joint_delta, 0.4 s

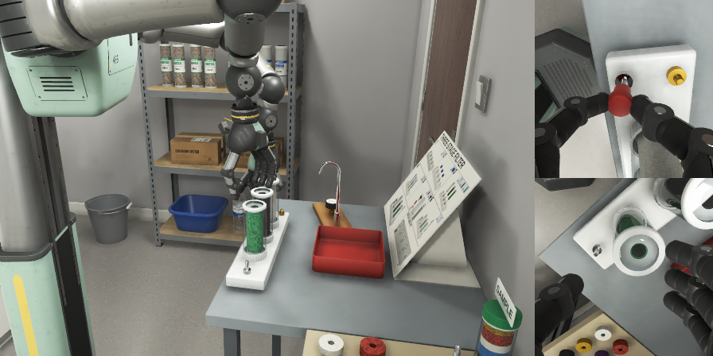R joints 100 20 -108 121 -71 -3 147, 402 -50 1074, 4 3 -100, 74 67 4, 65, tips 0 -42 145, 23 40 147, 0 40 146, -23 40 147. L joints 82 41 -114 107 -63 -14 -49, 444 209 934, -1 0 -100, 92 -40 -1, 12, tips 0 13 143, 23 -88 141, 0 -17 146, -23 -78 145. Torso joints 910. Base. Camera 414 -976 1429, 3 94 -34, 100 -3 0

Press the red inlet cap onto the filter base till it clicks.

R500500500500500500500499t500500500i500501500m500500500r500500500 L489496497487511494490488t500463474i500499500m500555449r500501500 B500500500
